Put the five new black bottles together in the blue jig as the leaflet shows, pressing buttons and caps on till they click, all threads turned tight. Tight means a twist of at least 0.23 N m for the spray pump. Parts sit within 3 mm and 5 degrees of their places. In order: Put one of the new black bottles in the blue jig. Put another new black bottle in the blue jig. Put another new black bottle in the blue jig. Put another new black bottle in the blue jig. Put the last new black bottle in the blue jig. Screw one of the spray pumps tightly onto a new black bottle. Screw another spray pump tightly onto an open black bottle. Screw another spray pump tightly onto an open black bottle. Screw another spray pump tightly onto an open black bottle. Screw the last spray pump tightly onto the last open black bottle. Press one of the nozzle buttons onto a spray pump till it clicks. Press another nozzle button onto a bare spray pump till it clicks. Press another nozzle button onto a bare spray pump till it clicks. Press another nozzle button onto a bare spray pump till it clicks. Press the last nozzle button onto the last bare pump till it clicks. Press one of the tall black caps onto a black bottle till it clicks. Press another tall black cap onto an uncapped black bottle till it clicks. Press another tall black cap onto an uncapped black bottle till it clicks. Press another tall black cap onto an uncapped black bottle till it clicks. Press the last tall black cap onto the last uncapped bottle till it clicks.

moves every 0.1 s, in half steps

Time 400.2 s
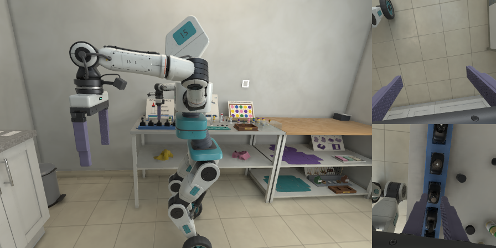C516 R446593610500600500495500600027e503526659 L436559365500600500508500400128e507500391

R506426522501492496500
R512418541500486493500
R521430564500484493500
R524448584501482491500e547494497
R526464595503482490500e546488494
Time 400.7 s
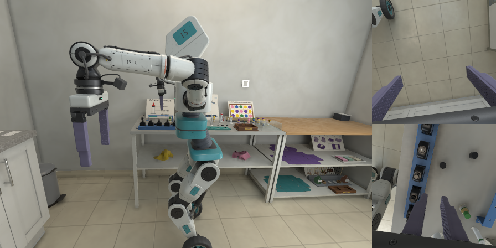C516 R450575626506600501481500598027e511524658 L436559365500600500508500400128e507500391

R528478599503482490500e550470489
R530488603503482490500e549452483
R529494604503482492500e542444479
R529498604505480494500e531444478
R526500605506480492500e518464486
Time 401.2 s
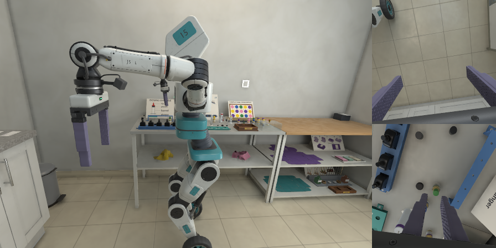C516 R457573654514599504464501593027e523512654 L436559365500600500508500400128e507500391

R526500605506482492500e510484493
R527500606506482492500
R529500604506480492500
R529500604506480492500
R527502606506482492500
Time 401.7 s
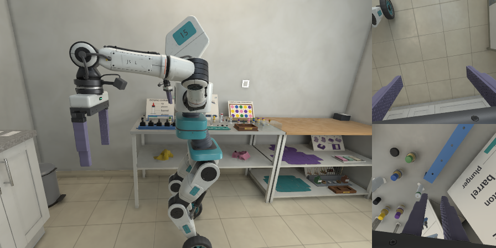C516 R465572683520597511448501585027e523509653 L436559365500600500508500400128e507500391

R526502605507482493500
R526502605507482493500
R525500599506482495500
R519500580505488496500e481512509
R512502555504494498500e484514508
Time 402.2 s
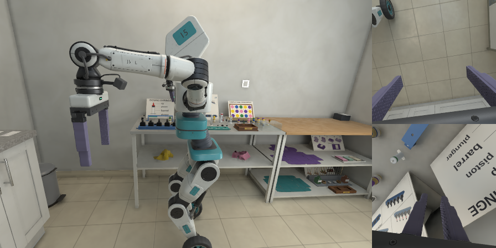C516 R471572708522596517437501578027e519510654 L436559365500600500508500400128e507500391

R505502528
hold
hold
hold
hold
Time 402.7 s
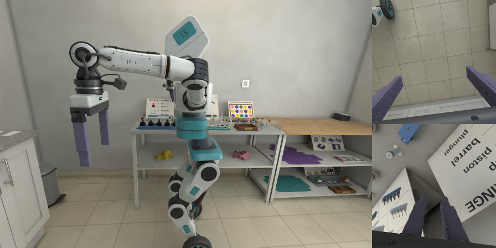C516 R471572711523596518437500577027e518511655 L436559365500600500508500400128e507500391

B505500500
B515500500
B526500500
B536500500
R497502500 B544500501
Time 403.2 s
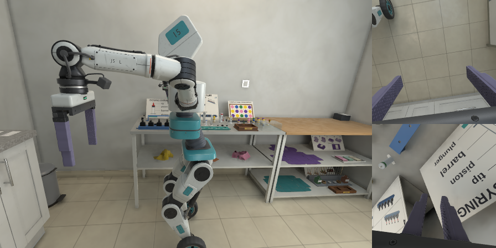C516 R459572710522596518436500577027e507511654 L424559364500600500508500400128e497500390

B552500501
B558500501
B562500500
B565500500
B566500500
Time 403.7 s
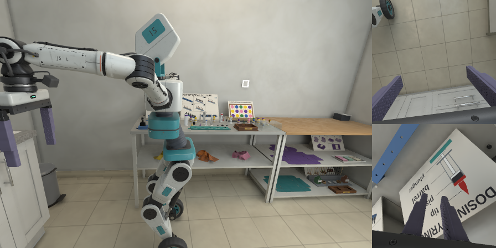C516 R425573707522596518436500577027e475511651 L391559361500600500509500400128e464500387

B565500501
B562500501
B557500501
B551500500
B544500500
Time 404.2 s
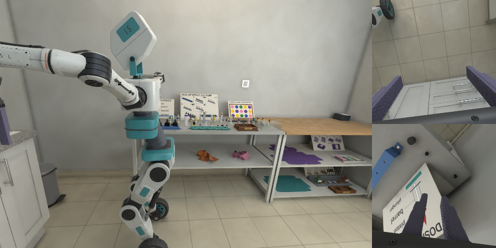C516 R392573704523596519436500577027e441511649 L359559358500600500509500400128e432500384

B536500500
B526500501
B515500500
B506500500
hold
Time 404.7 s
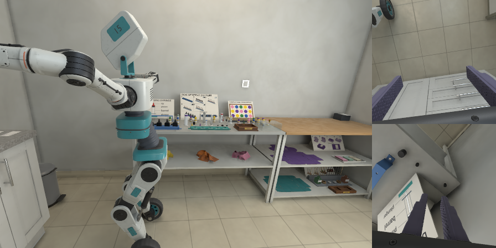C516 R382573703523596519436500577027e429511647 L349559357500600500509500400128e419500383

hold
hold
hold
R506486516501496498500
R512474535502494497500
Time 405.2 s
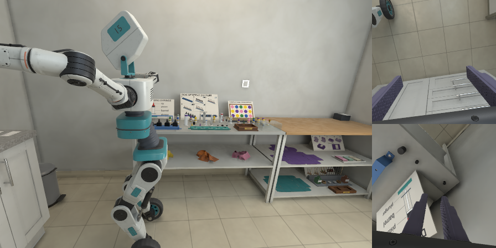C516 R383570705523595520435500576027e428511647 L349559357500600500509500400128e419500383

R518476560503490495500
R522486575505488496500
R521494567505490496500
R515498548504492498500
R506498526
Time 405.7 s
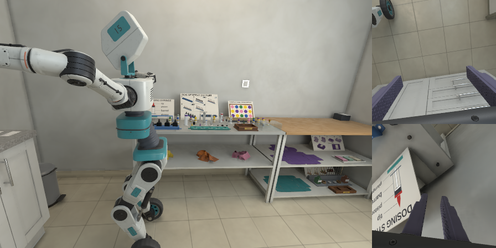C516 R388568721523594524429500570027e422513649 L349559357500600500509500400128e419500383

hold
R499500502501500498500
hold
hold
hold
hold
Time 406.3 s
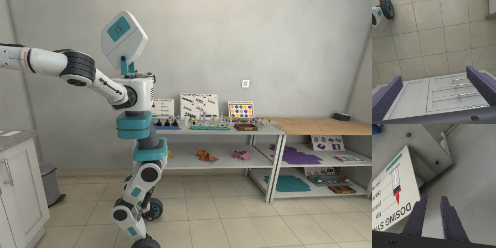C516 R388568721524594524428500570027e421513649 L349559357500600500509500400128e419500383

R503500500
hold
hold
hold
R499522502
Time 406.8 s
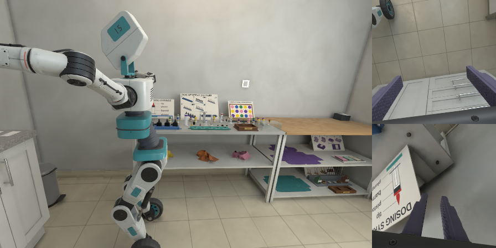C516 R388568721524594524429500570027e421513649 L349559357500600500509500400128e419500383

R500548503
R500572503
R499586502
R498594499
R500594500
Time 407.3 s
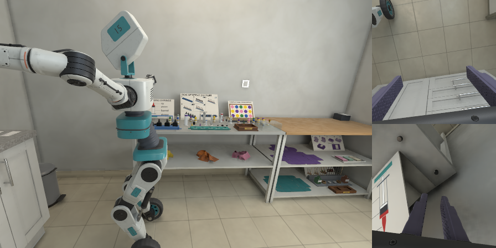C516 R388590722524594524428500570027e421516650 L349559357500600500509500400128e419500383

R500594500
R500592500
R500582500
R500568500
R500548500
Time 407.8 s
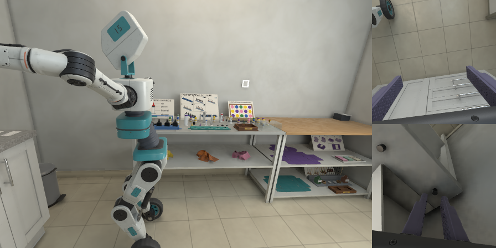C516 R388613722524594524429500570027e416522651 L349559357500600500509500400128e419500383

R500532500
R498516499
R500504500
hold
hold
R500500500500500500473
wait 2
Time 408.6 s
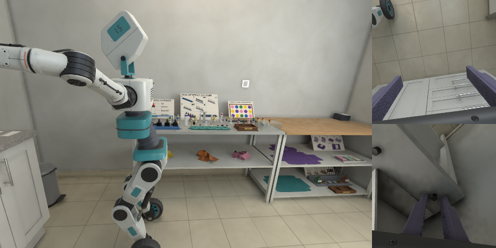C516 R388616722524594524428500570027e415524651 L349559357500600500509500400128e419500383

hold
hold
hold
R500484500e511498498
R500458497e522488496
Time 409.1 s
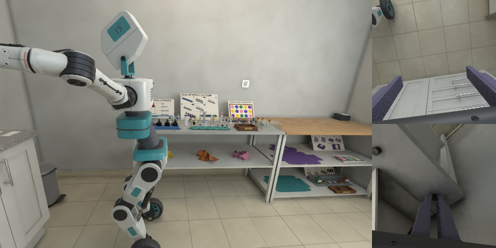C516 R388615722524594524428500570011e416523651 L349559357500600500509500400128e419500383

R498434489500498500500e531476495
R492416477500494500500e539464491
R486414458500490500500e545460488
R484424437498488499500e548460485
R478442420498488499500e544464483
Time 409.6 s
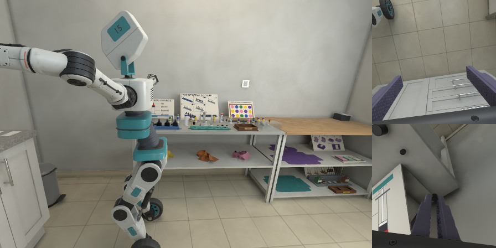C516 R385594713522594527424500565011e427514648 L349559357500600500509500400128e419499383

R472460409498488499500e536470484
R470478402497488500500e527478487
R469490399497490500500e520484490
R470496397497490500500e513490492
R470500397497488500500e508496496
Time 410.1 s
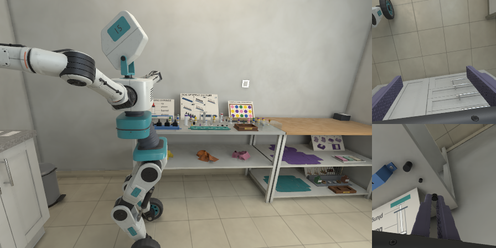C516 R378587686519594530417499556011e435508645 L349559357500600500509500400128e419500383

R470504397498488499500
R469504396498488499500
R470504395496488499500
R470502395496490499500
R470504395497490500500
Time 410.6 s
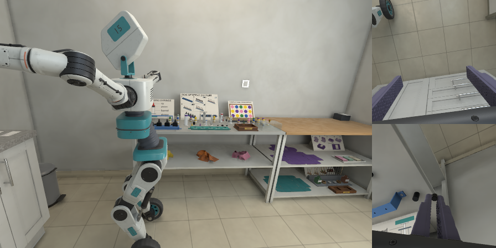C516 R370587658515594531411499546011e432508646 L349559357500600500509500400128e419500383

R470504397498488499500
R470502397498488499500e445542522
R470502397498488499500
R469502399498488499500
R469502399498488499500
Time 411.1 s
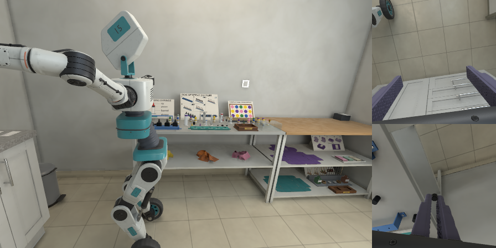C516 R362587630512594533406500535011e415520651 L349559357500600500509500400128e419500383

R475500418500490500500
R487500453
R493502475498498499500
R495502479
R494502481e481504496 Le502500501
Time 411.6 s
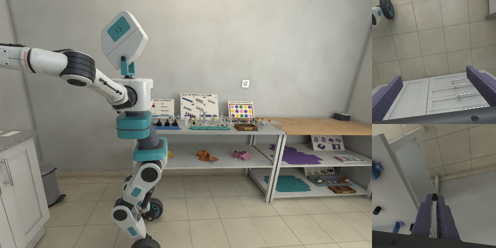C516 R358587616511594533405500530011e400533650 L349559357500600500509500400128e419500383

R492502477499498502500e477496498
R488500465499496502500e464490492 Le500500500
R489498457500494500500e451494489
R487498453e443496484
R489500457e447496484
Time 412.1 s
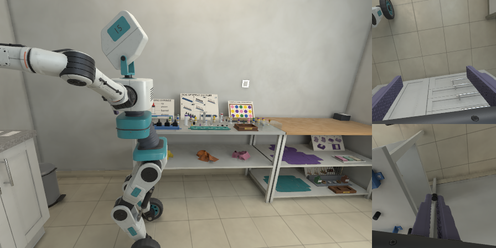C516 R355587606509594533404500527011e389532647 L349559357500600500509500400128e419499383

R493500475e471498492
Re492498497
hold
hold
B498500500
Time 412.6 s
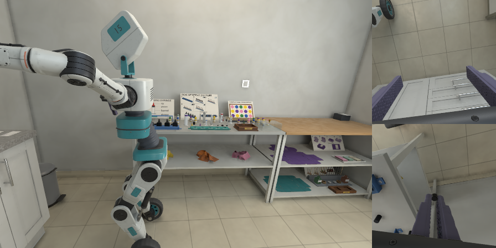C516 R355587603509594533404500527011e385531646 L349559357500600500509500400128e419499383

B491500500
R500500500 B479500500
B466500500
B455500500
B446500500
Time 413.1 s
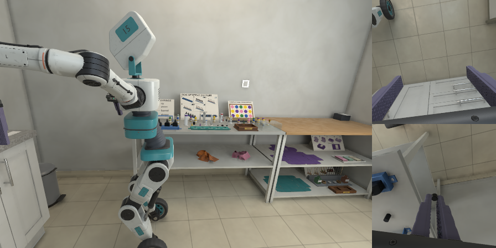C516 R368587604510594533404500527011e399531647 L363559358500600500509500400128e433499384

B441500500
B440500500
B442500500
B447500500
B455500500
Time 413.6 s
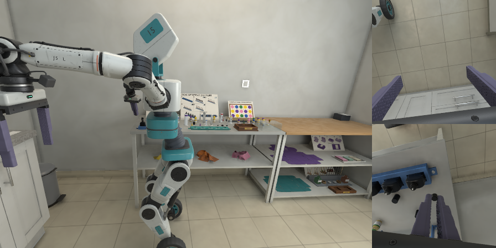C516 R400587607509594533404500527011e431531650 L395559361500600500509500400128e465499387

B466500500
B478500500
hold
hold
hold
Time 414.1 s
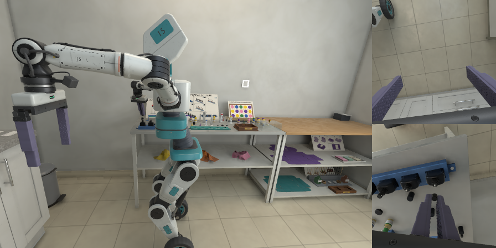C516 R411587608509594533404500527011e441531651 L405559362500600500509500400128e476500388

hold
hold
hold
hold
R503522500
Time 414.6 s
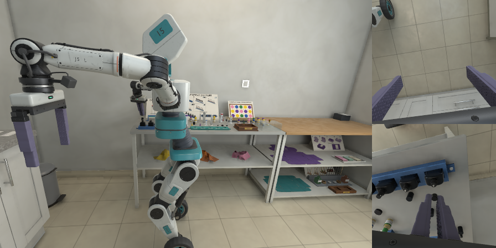C516 R410587608509594533404500527011e441531651 L405559362500600500509500400128e475499388

R506542499
R506542499
R503534500
R501526498
R502520501
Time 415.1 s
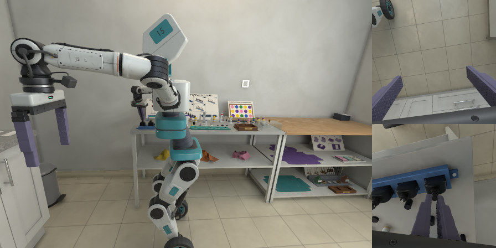C516 R411597608509594533404500527011e442533651 L405559362500600500509500400128e475499388

hold
R502512501
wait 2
R502506501498500499510
R502502501498500499516
hold
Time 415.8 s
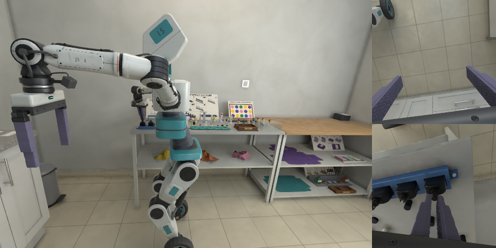C516 R411597608509594533404500527011e442533651 L405559362500600500509500400128e475500388

hold
hold
hold
R500500500
R500496500
